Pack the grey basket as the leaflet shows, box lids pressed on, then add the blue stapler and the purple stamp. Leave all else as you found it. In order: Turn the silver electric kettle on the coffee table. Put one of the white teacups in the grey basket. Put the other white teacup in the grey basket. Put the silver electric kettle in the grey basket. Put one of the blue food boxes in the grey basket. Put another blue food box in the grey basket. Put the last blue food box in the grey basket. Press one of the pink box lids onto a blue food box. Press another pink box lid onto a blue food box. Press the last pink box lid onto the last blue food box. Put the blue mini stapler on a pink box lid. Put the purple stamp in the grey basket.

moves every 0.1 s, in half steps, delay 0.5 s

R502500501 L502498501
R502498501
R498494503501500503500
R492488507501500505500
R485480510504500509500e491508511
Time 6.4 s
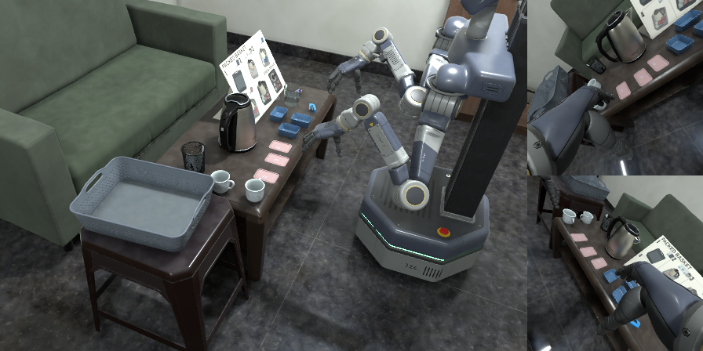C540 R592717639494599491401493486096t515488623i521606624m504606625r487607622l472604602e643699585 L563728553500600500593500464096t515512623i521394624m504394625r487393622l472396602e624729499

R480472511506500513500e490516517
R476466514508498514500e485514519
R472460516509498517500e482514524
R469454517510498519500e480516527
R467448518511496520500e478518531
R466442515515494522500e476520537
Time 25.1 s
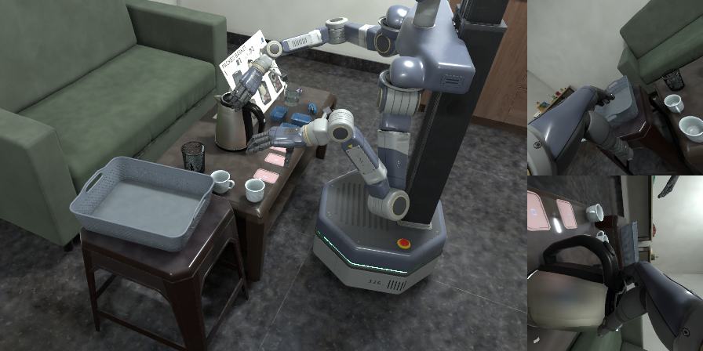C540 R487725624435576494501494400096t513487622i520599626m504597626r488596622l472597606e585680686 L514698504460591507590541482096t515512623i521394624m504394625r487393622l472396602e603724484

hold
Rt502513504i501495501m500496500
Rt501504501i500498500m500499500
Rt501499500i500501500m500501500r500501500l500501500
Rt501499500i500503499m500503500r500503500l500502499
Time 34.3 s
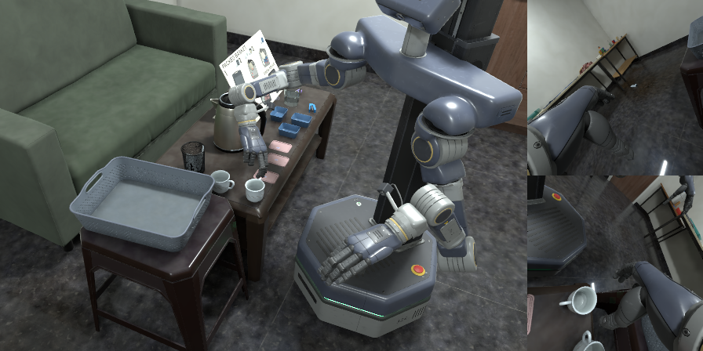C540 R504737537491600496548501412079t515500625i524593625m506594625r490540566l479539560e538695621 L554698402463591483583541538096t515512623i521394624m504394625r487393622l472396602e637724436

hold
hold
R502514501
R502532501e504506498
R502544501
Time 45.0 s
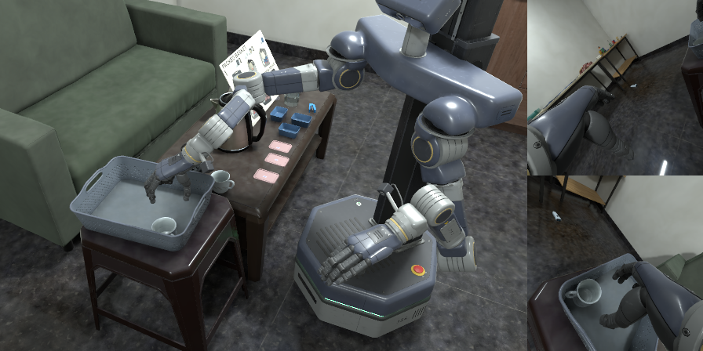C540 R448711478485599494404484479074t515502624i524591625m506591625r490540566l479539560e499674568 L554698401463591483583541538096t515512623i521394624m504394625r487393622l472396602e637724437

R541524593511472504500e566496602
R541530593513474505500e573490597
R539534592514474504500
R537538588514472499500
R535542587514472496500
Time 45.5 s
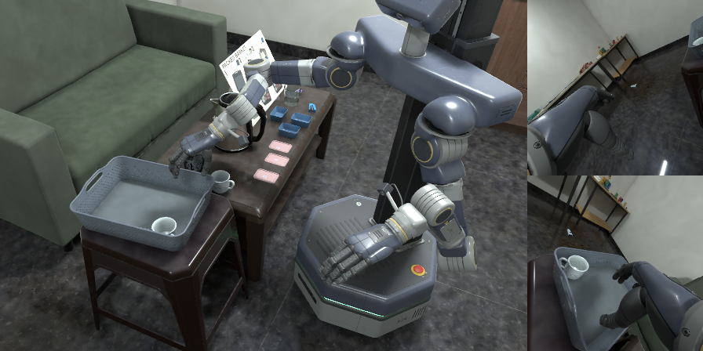C540 R459712504472595489416470454074t515502624i524591625m506591625r490540566l479539560e511679603 L554698401463591483583541538096t515512623i521394624m504394625r487393622l472396602e637724437

R534550584512474495500e561432551
R533558579510472494500e541412533
R527566569507474495500e519410515
R522574559504476498500
R513570545501484498500
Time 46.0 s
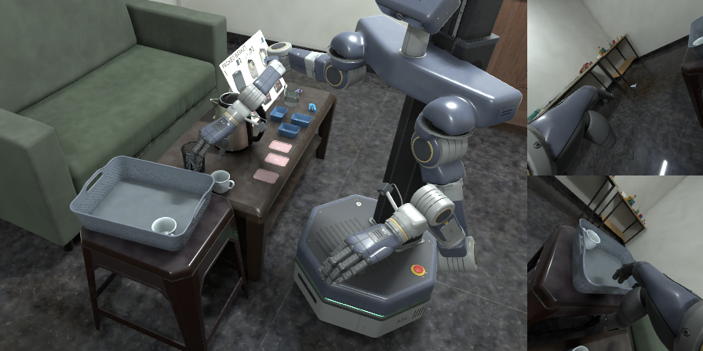C540 R470722530471596494432475430074t515502624i524591625m506591625r490540566l479539560e532672626 L554698402463591483583541538096t515512623i521394624m504394625r487393622l472396602e637724436

R504556525500492500500
R502536508
hold
hold
hold
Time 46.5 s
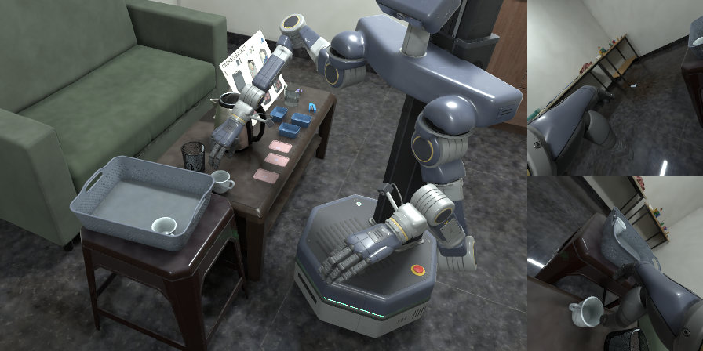C540 R477740549476597495450483415074t515502624i524591625m506591625r490540566l479539560e535650629 L554698402463591483583541538096t515512623i521394624m504394625r487393622l472396602e637724437

hold
hold
R501498498
hold
hold
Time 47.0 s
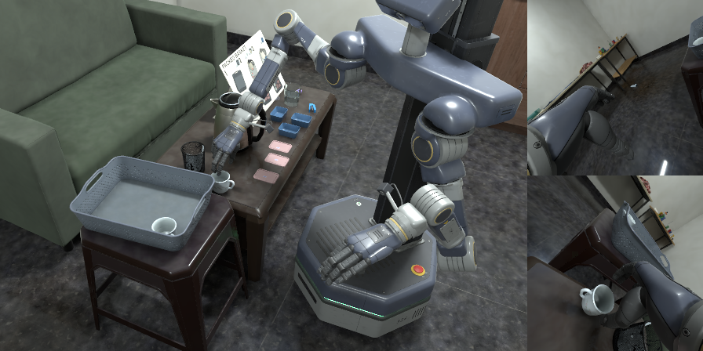C540 R478746551476597494452483414074t515502624i524591625m506591625r490540566l479539560e533651627 L553698402463591483583541538096t515512623i521394624m504394625r487393622l472396602e637724437

R497518498t500499500i500501500m500502500
R492536498t500497500i500503500m500503500
R490546497m500503500
R489546496
R492538498
R494526499
R497514501
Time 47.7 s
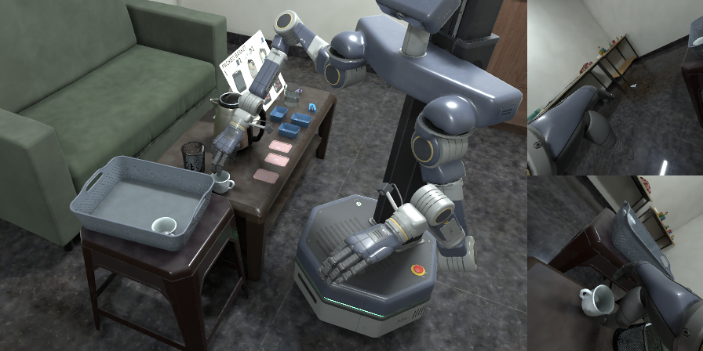C540 R477749551476597494452483414075t515502624i524591625m506591625r490540566l479539560e532655627 L554698402463591483583541538096t515512623i521394624m504394625r487393622l472396602e637724437

hold
hold
hold
hold
hold
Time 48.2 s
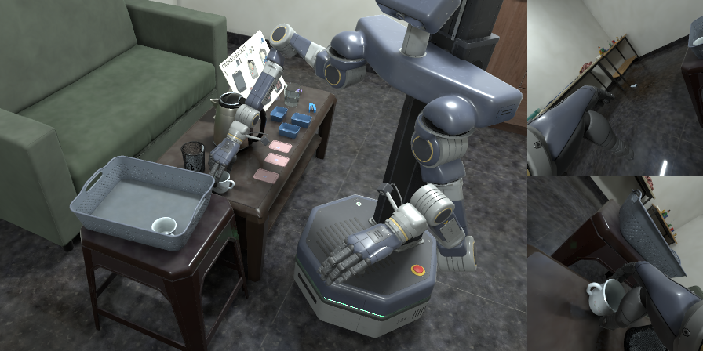C540 R474760550476597494452483414079t515499624i524594625m506594625r490540566l479539560e529663625 L553698402463591483583541538096t515512623i521394624m504394625r487393622l472396602e637724437

hold
R499498502
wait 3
Rt500509500i500491500m500492500
Rt500512500i500488500m500488500
Rt500512500i500488500m500488500
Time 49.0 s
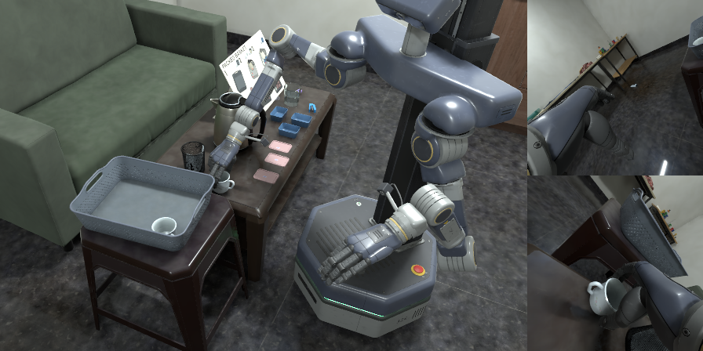C540 R474760550476597494452483414079t515499624i524594625m506594625r490540566l479539560e529663625 L553698402463591483583541538096t515512623i521394624m504394625r487393622l472396602e637724437

Rt500503500i500499500m500499500l500500499
Rt500511500i499498500m500498499r500500498l500500498
Rt501520499i499494500m500494499r500500497l501500497
Rt501522498i499491499m500491498
Rt502522497i499488499m500487498r500500497l501501497
Ri499487499r500500497
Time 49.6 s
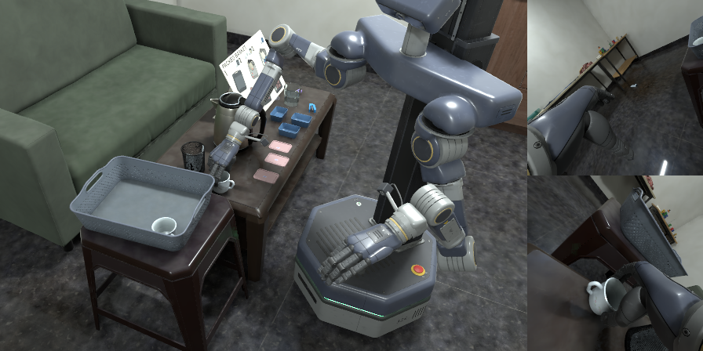C540 R474760550476597494452483414063t515507624i524584625m506585626r490540566l479539560e529663625 L553698402463591483583541538096t515512623i521394624m504394625r487393622l472396602e637724437

Rt501521497l500500498
Rr500500497l500500498
R502488501
R502470501t501522497r500501497l500501498
R501446498500502500500
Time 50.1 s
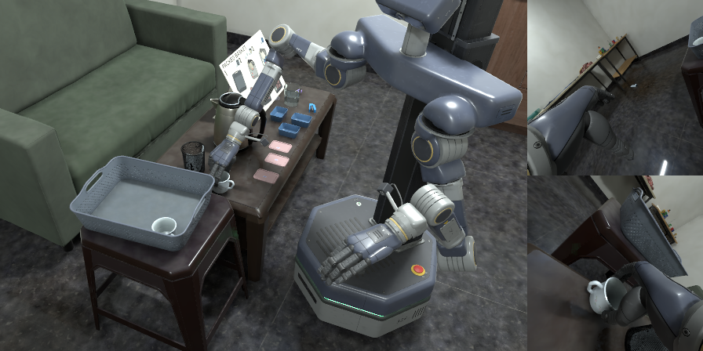C540 R474760550476597494452483414060t515510624i524585625m507585625r490540562l479540556e529663625 L553698402463591483583541538096t515512623i521394624m504394625r487393622l472396602e637724437

R499420495499504502500
R495406488499508502500i499489499r500501498l500501498
R491400479501512503500
R485400470500516504500
R479402465497518505500m499489498r499501499l500501499
R473408455494518506500
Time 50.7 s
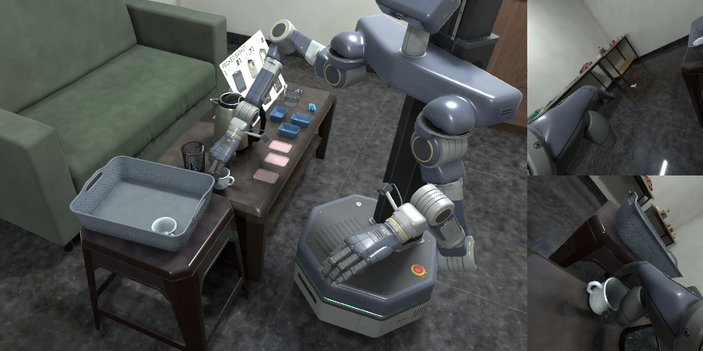C540 R474751550476597494451483414060t515509624i524584625m507584625r490541558l479540553e531655627 L553698402463591483583541538096t515512623i521394624m504394625r487393622l472396602e637724437

R467416444494518506500
R463422440494518503500
R459428435495518501500e432490454
R456436428495516501500e426486441
R453444422495516501500e425492429
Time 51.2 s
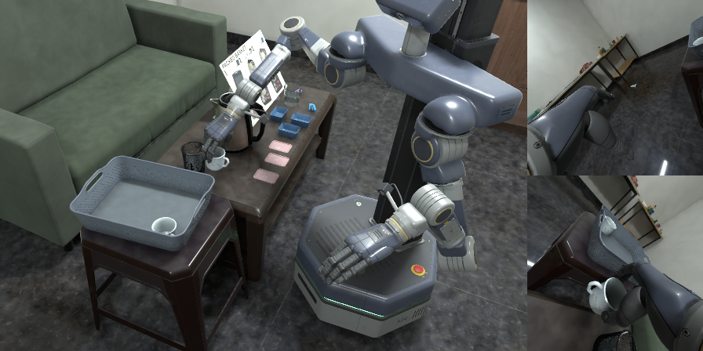C540 R469724543472596496441480422060t515509624i524584625m506584625r490542556l478542551e536659630 L553698402463591483583541538096t515512623i521394624m504394625r487393622l472396602e637724437

R452452419495518501500e428490421
R450458418495518501500e433490413
R448466414495518501500e440486408
R446474413496518500500e447488400
R445484411499518497500t500523497r500501500e452492387
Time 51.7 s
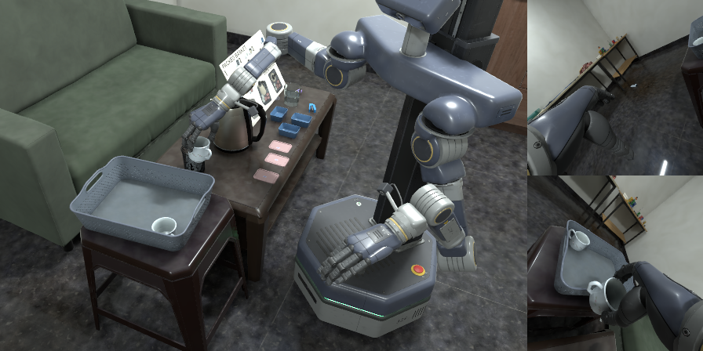C540 R458704524470595496429475434060t515509624i523584625m506584625r490542556l478542551e518658615 L553698402463591483583541538096t515512623i521394624m504394625r487393622l472396602e637724437

R445492411503518495500e461490376
R444506412506518494500e472494368
R444520412507520495500
R451538421507518495500
R461558436507514495500
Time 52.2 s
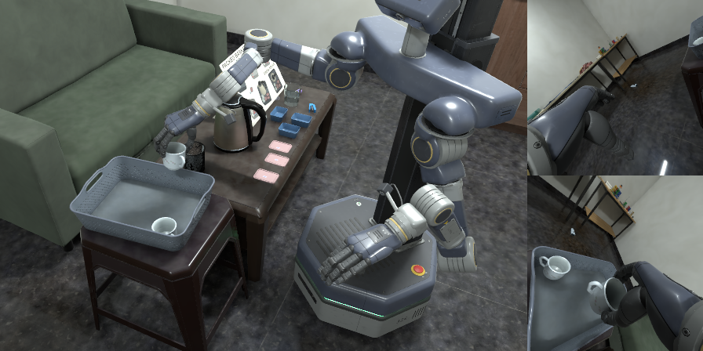C540 R443695500470595497418473449060t515509624i523584625m506584625r490542556l478542551e501655588 L553698401463591483583541538096t515512623i521394624m504394625r487393622l472396602e637724437

R471562458505510499500
R483556481503506502500
R493538496
hold
R499500502
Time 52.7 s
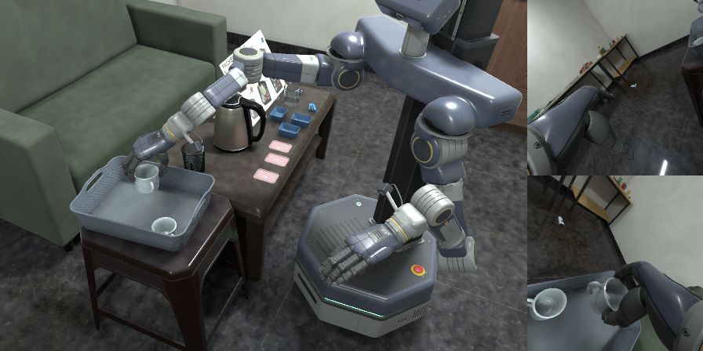C540 R429701476477597508409482463060t515509624i523584625m506584625r490543556l478542551e499658551 L553698401463591483583540538096t515512623i521394624m504394625r487393622l472396602e637724436

hold
R501498503
hold
R501502503500498500500
R501522503500494500500e499506502
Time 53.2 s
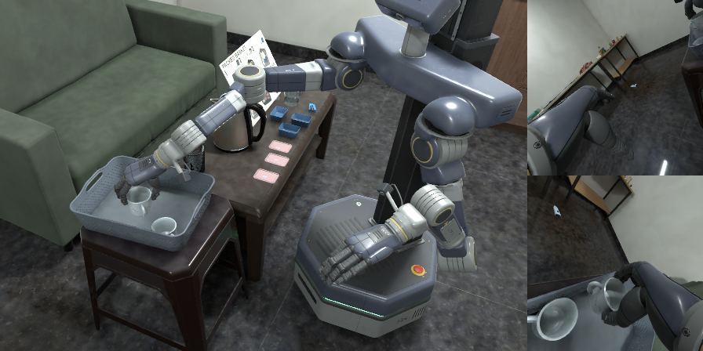C540 R425712472478597511407482466060t515509624i523584625m506584625r490543556l478542551e500662545 L554698401463591483583541538096t515512623i521394624m504394625r487393622l472396602e637724437

R500544504500490500500
R499560506500488500500
R499568506500490500500
R500560504
R502548501
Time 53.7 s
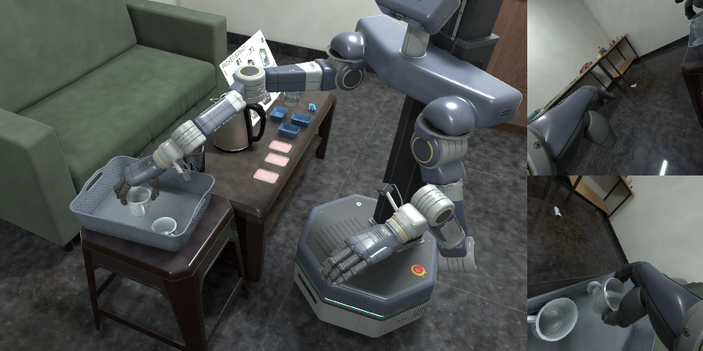C540 R425714472477597510408482464060t515509624i523584625m506584625r490543556l478542551e500663545 L554698401463591483583541538096t515512623i521394624m504394625r487393622l472396602e637724437

R502534501
R502526501
R503514502
hold
hold
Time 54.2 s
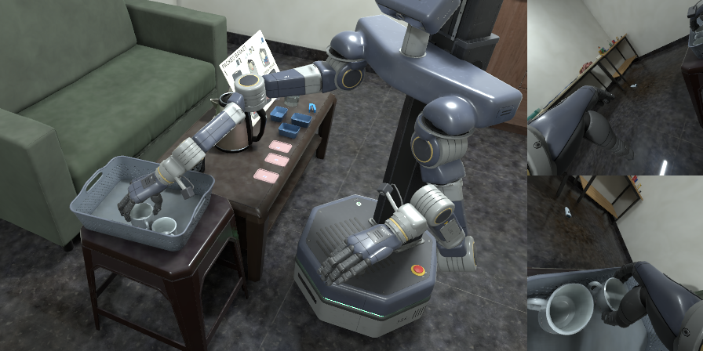C540 R425731473477597509411483458060t515509624i523584625m506584625r490543556l478542551e501672546 L553698401463591483583541538096t515512623i521394624m504394625r487393622l472396602e637724437

hold
Rt501511500i500495500m500494500
Rt501500500i500499500m500499500
Rt500498500i500501500m500501500
Rt500497500i500503500m500503500
Rt500497500i500504500m500504500
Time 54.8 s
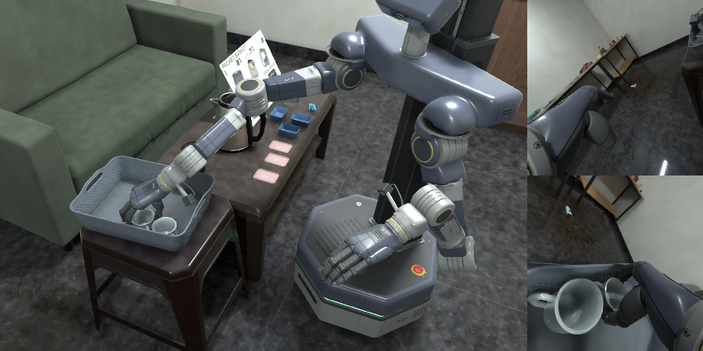C540 R425734473477597509411482458062t514508624i524584625m506585625r490543556l478542551e501674545 L554698401463591483583541538096t515512623i521394624m504394625r487393622l472396602e637724437

Rt500495500i500506500m500506500r500499502l500499501
Rt501496500i500504500m500503500r500500504l501497503
Rt501498500r500499504l500498504
Rr500498507l501498506
hold
Rl501500504
Rr500500502
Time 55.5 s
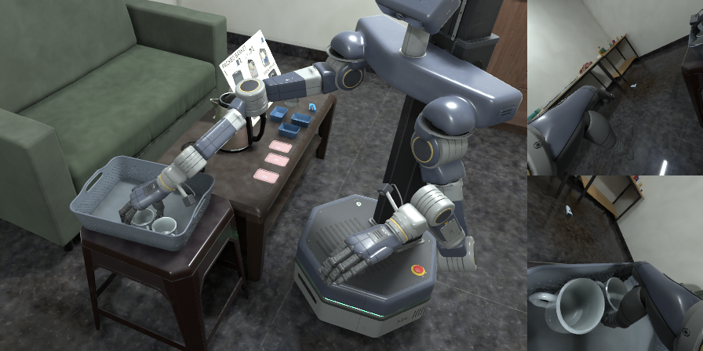C540 R425735473477597509411483458073t514503624i524591625m506591625r490542558l478541552e501674545 L554698401463591483583541538096t515512623i521394624m504394625r487393622l472396602e637724437

Rl500500502
Rr500500501
hold
R502484501t500497500i500502500m500502500
R504460500e494476506
R516436505497500501500t500498500i500502500e488464525
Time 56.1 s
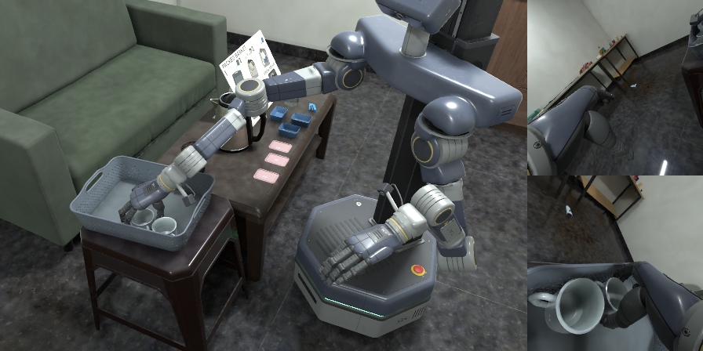C540 R425735473477597509411483458073t515503624i524591625m506591625r490540566l478539559e501674545 L554698401463591483583541538096t515512623i521394624m504394625r487393622l472396602e637724437

R530422515493498500500e484462556
R550424529487498502500e484466581
R571440545483498502500e491478603 Le499500497
R584456555481498501500e501490611
R586464559480498502500e511498610
R588474560480498502500e519510603
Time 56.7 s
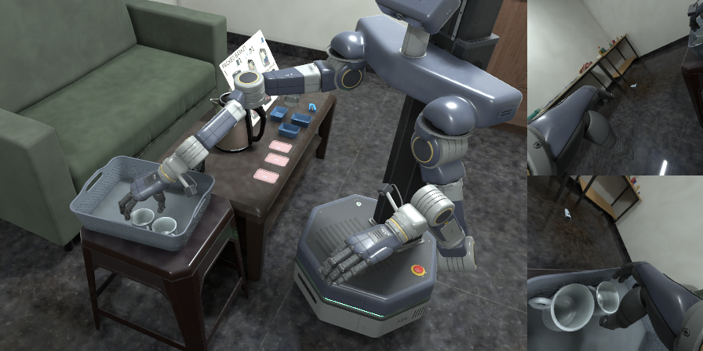C540 R428722474476597506411481458078t515500624i524593625m506593625r490540566l478539559e499667552 L554698401463591483583541538096t515512623i521394624m504394625r487393622l472396602e637724437

R591476559480498502500e526516598
R581478551483498502500e528514580
R562482540490498501500e523508560
R539488525496498500500
hold
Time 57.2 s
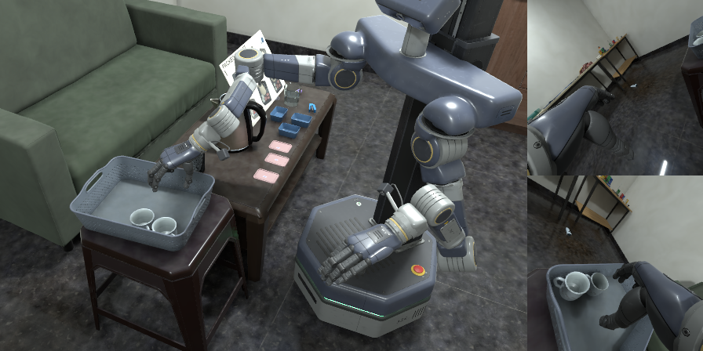C540 R450710488473596489413471461078t515500624i524593625m506593625r490540566l478539559e500664582 L554698401463591483583541538096t515512623i521394624m504394625r487393622l472396602e637724437

R504500500
hold
hold
hold
hold
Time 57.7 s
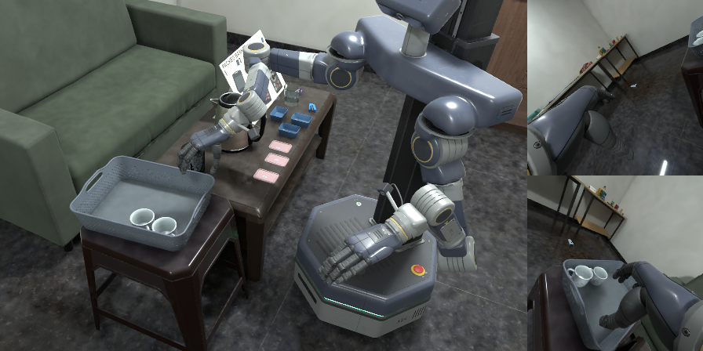C540 R464706496472594480414466462078t515500624i524593625m506593625r490540566l478539559e505666596 L554698402463591483583541538096t515512623i521394624m504394625r487393622l472396602e637724437

B503505495
B510514485
B517524475
B524532466
B529539458
B533545452
B536548449
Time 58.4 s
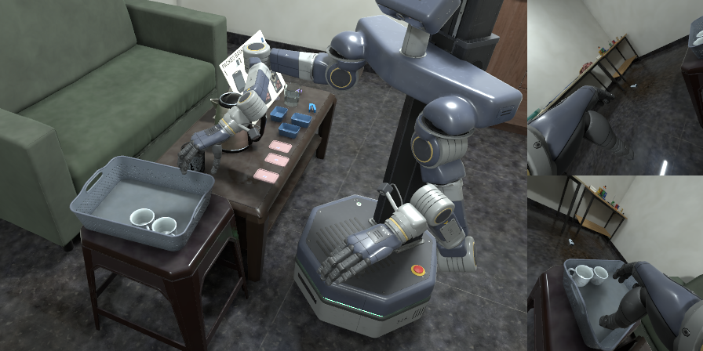C540 R464706497472594480413466463078t515500624i524593625m506593625r490540566l478539559e506666595 L552698401463591483584541537096t515512623i521394624m504394625r487393622l472396602e635724433

B538549447
B538549447
B536547449
B533544453
B528538459
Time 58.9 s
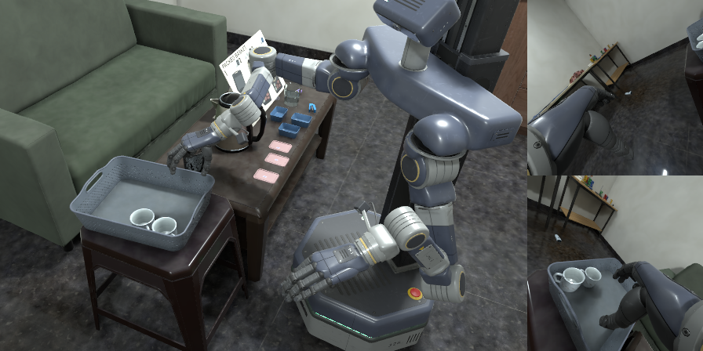C540 R455706494469594485409466477078t515500624i524593625m506593625r490540566l478539559e512666585 L527698386461591489588541524096t515512623i521394624m504394625r487393622l472396602e612724404

R502498504 B523531467
B516522476
B509513485
hold
hold
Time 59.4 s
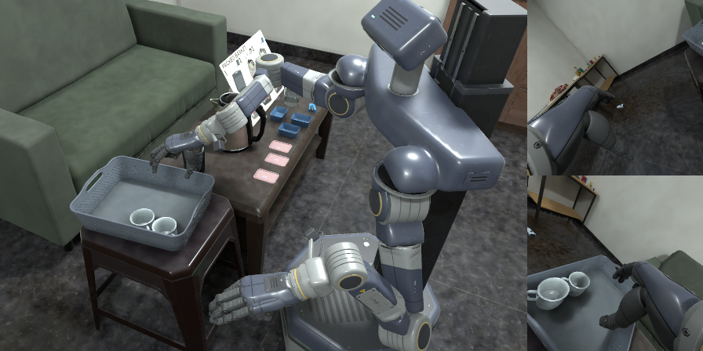C540 R443706494467594491406467495078t515500624i524593625m506593625r490540566l478539559e517666572 L493698374460591497591540506096t515512623i521394624m504394625r487393622l472396602e581724375

hold
hold
hold
hold
hold
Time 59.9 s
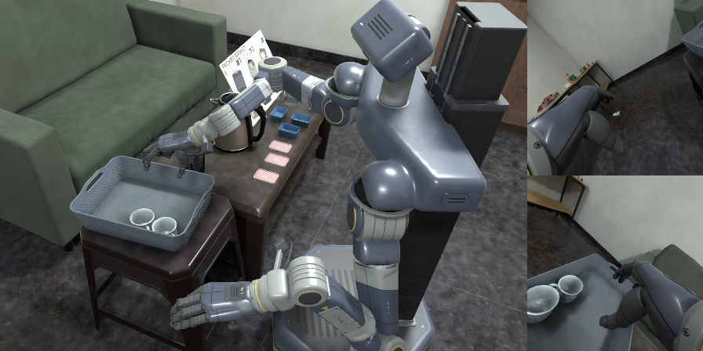C540 R439706495466594493406466501078t515500624i524593625m506593625r490540566l478539559e518666569 L481698372460591500591540500096t515512623i521394624m504394625r487393622l472396602e572724369

hold
Re502528497
Re507566492
Re509584484
Re510586478
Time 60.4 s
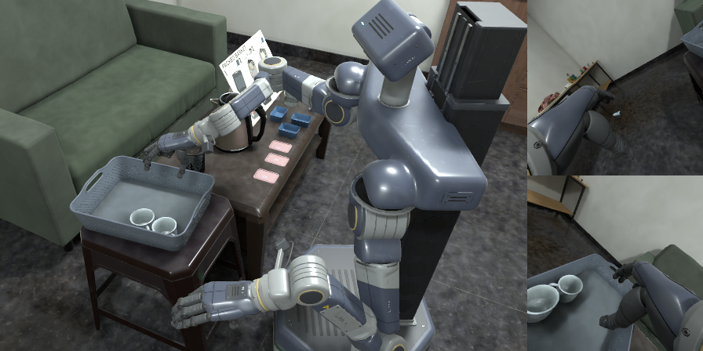C540 R439706495467594493406467501078t515500624i524593625m506593625r490540566l478539559e518666569 L482698372459591500591541500096t515512623i521394624m504394625r487393622l472396602e572724369

Re510584471
Re511580465
Re511576460
Re512572456
Re510566450
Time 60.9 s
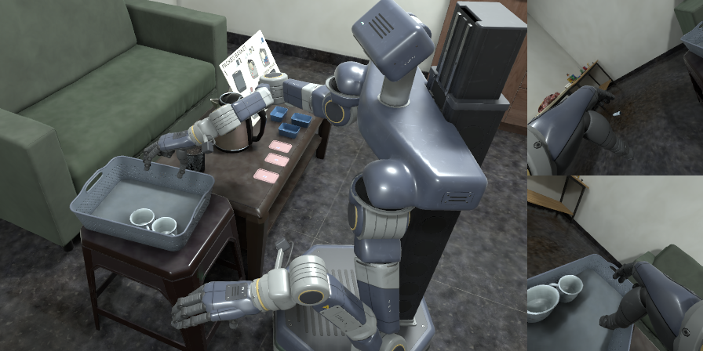C540 R439706495467594493406467501078t515500624i524593625m506593625r490540566l478539559e520683566 L482698372459591500591541500096t515512623i521394624m504394625r487393622l472396602e572724369

Re512560447
Re511556444
Re509546448
hold
hold
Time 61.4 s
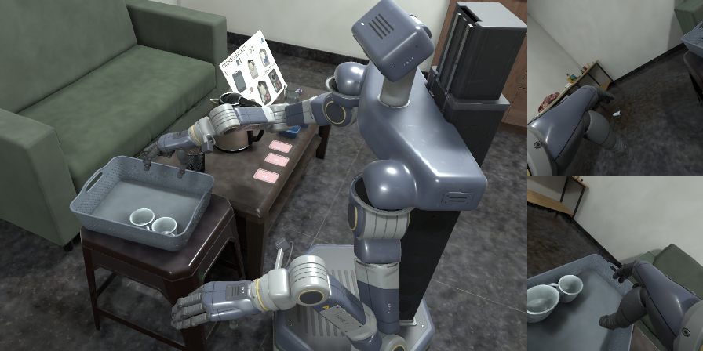C540 R439706495467594493406467501078t515500624i524593625m506593625r490540566l478539559e523703554 L482698372459591500591541500096t515512623i521394624m504394625r487393622l472396602e572724369

hold
Rt500499500i500501500m500501500
Rt500496500i499505500m500503500r500499506l501500502
Rt500492500i498509500m499508500r499505532l502496516
Rt500489499i497508500m498511500r497535553l499514542
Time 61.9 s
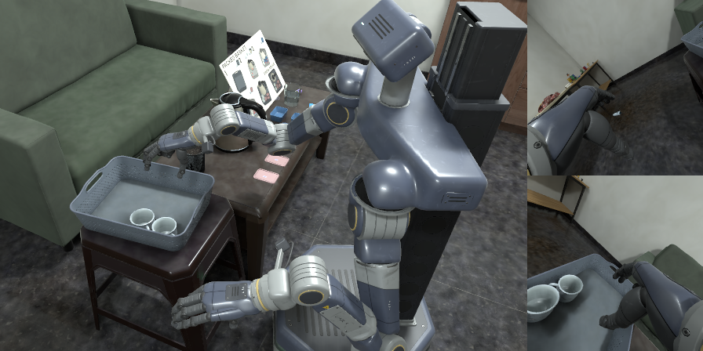C540 R439706495466594493406467501078t515500624i524593625m506593625r490540566l478539559e525713545 L482698372459591500591541500096t515512623i521394624m504394625r487393622l472396602e572724369

Ri498508499m498510500r497557548l493549546
Rr498556525l492564527
Rr501534505l493550504
Rr501517499l499523494
Rt500501500i500498501m500499500r500504499l500504499
R511498518t500508501i500490501m500490500r500495499l501498501
R521496540499504502500t500508501i500489501m500488500r500490499
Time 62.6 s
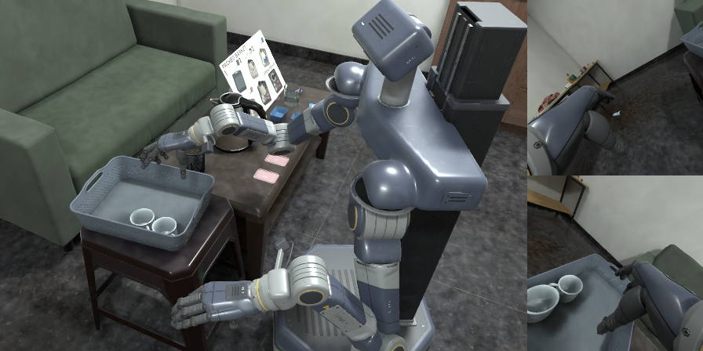C540 R439706495466594493406466501096t515489623i521605624m504605625r487589623l474578610e525712545 L482698372459591500591541500096t515512623i521394624m504394625r487393622l472396602e572724369

R528494564498512508500t500508501i500495500m500490500r500496500l500498501
R530492584498520515500t500506500i500497499r500497500l500497501
R524492590496524519500t500505501i500499500m501500500
R515494590495528520500t500501500i500499500m500499500r500500499l500501500
R509496588492528521500t500501500i500499500r500499500l500499501
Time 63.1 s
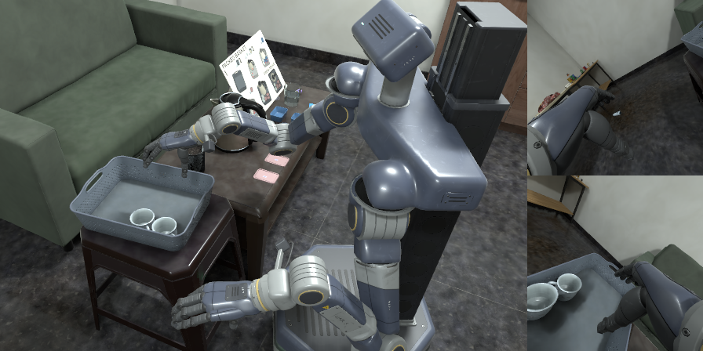C540 R441705499466594493406466503087t515495624i521596626m504598625r488597622l472598606e528714546 L481698372459591500591541500096t515512623i521394624m504394625r487393622l472396602e572724369

R506496589491528523500i500499500
R503496592491528523500l500498501
R501498591489526524500e544520472
R504498590489526524500e539516472
R506498589488526525500t500499500e532514468
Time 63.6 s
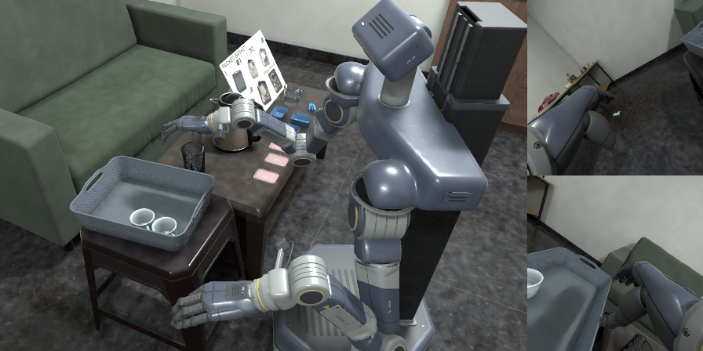C540 R446704523449586499417451525079t515500625i521594625m504594625r488595621l472596606e547725543 L482698372459591500591541500096t515512623i521394624m504394625r487393622l472396602e572724369

R510498587486524524500l500501500
R515498582486522524500
R521498579485522526500
R529498574484522528500
R536500569482520527500
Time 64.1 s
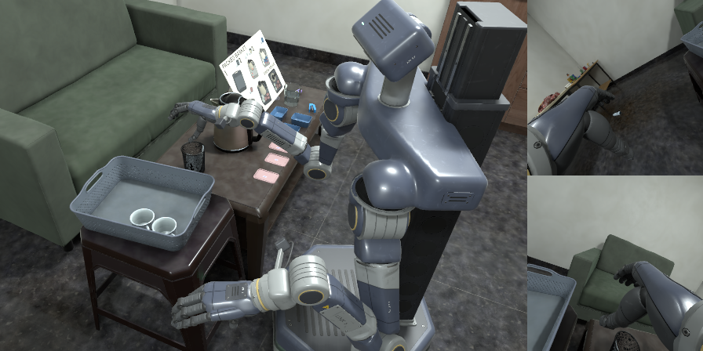C540 R446702549431572505439439550077t515501625i521593625m504593625r488594622l472594607e559730534 L482698372459591500591541500096t515512623i521394624m504394625r487393622l472396602e572724369

R544500564482518527500
R551498559481516526500
R559500555481516526500
R568500551480516527500
R573500546480514527500
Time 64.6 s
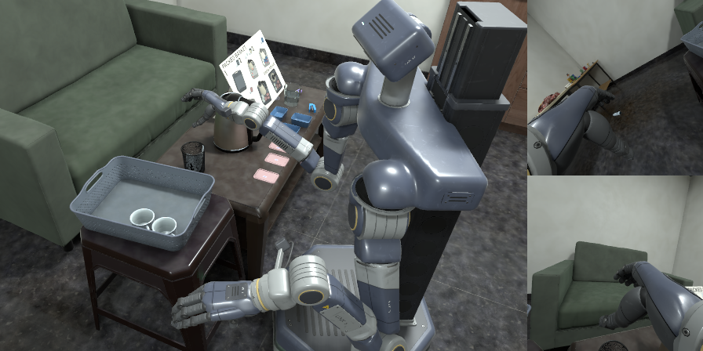C540 R452701571417555511467436570078t515500624i521593625m504593625r488594622l472594608e565733524 L482698372459591500591541500096t515512623i521394624m504394625r487393622l472396602e572724369

R573500542481512526500
R573502537482510524500
R575502534482508524500
R575502534481506526500
R579504536480506527500
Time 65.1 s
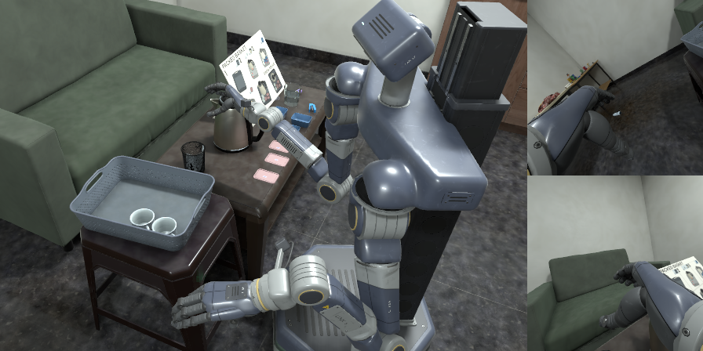C540 R468701586407534516494447584078t515500624i521593625m504593625r488594622l472594608e569734511 L482698372459591500591541500096t515512623i521394624m504394625r487393622l472396602e572724369

R583504536479506529500
R581504540477504528500
R577506542477502528500
R574508552479502529500
R572512560481500526500
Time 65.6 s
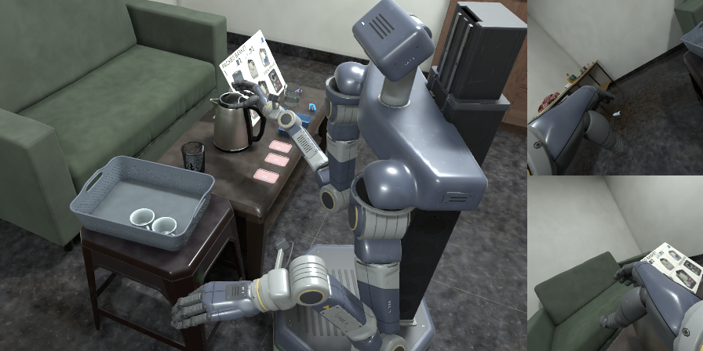C540 R489701596403515519512464593078t515500624i521593625m504593625r488594622l472594608e570733499 L482698372459591500591541500096t515512623i521394624m504394625r487393622l472396602e572724369

R555516557485500519500
R532520548492500509500
R514516529498500503500
R506508510
hold
